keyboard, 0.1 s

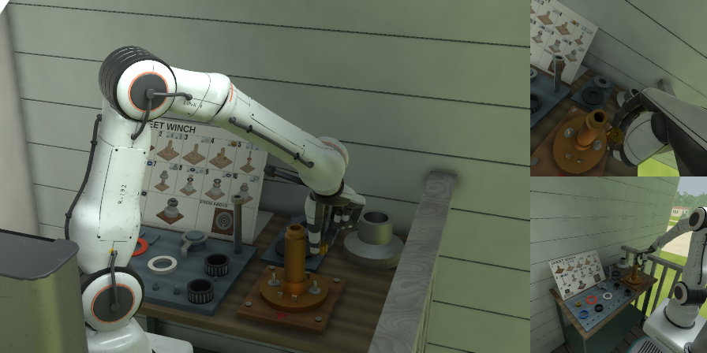R 128 784 1358, -9 100 4, 41 0 91, 29, tips 21 40 176, 33 90 178, 9 90 178, -14 61 80, -31 59 72. Base. Camera 952, 0 42 91, 100 -1 0

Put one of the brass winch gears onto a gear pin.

> a2 f21 w2 q1 x15
